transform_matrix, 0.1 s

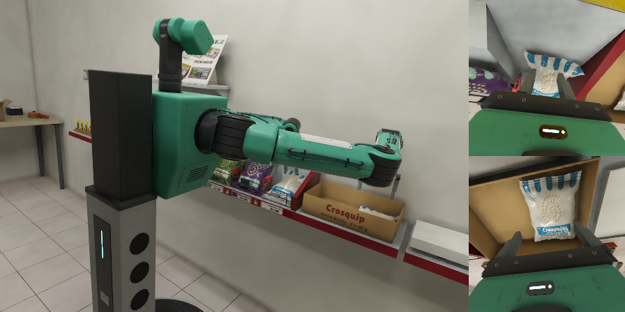R 639 -548 111, -11 0 -99, 0 -100 0, 110. L 638 -181 107, 27 0 -96, 1 -100 0, 45. Base. Camera -554 -712 496, 78 57 -26, 60 -79 8
right matrix: 0.994 0.003 -0.111 0.639 0.003 -1.000 0.004 -0.548 -0.111 -0.004 -0.994 0.111; gripper: 0.110
left matrix: 0.963 0.011 0.270 0.638 0.011 -1.000 0.002 -0.181 0.270 0.001 -0.963 0.107; gripper: 0.045
base: 0.000 0.000 0.000

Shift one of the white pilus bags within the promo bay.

right matrix: 0.994 0.003 -0.111 0.642 0.003 -1.000 0.004 -0.547 -0.111 -0.004 -0.994 0.097
left matrix: 0.963 0.011 0.270 0.637 0.011 -1.000 0.001 -0.185 0.270 0.002 -0.963 0.096
